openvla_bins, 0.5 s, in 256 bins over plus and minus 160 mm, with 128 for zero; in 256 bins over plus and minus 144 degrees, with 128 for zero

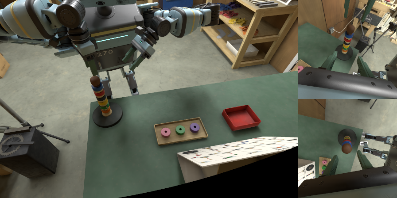R -229 -123 648, 3 67 74, -58 -60 56, 58. L -90 -159 730, -66 72 21, -51 -63 58, 62. Camera 709, -3 -66 -75

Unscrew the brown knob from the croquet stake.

128 162 163 128 128 128 65 128 128 128 128 128 128 145
